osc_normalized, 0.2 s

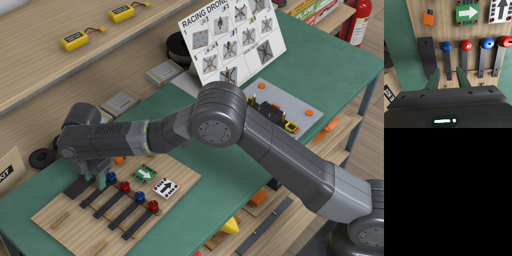R 676 320 936, 0 0 -100, -99 -11 0, 40. Base. Camera -73 733 2004, 47 -50 -73, -72 -70 1

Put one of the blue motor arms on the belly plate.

[0.001, 0.000, -0.050, 0.000, 0.000, 0.000, 0.47, 0.000, 0.000, 0.000]
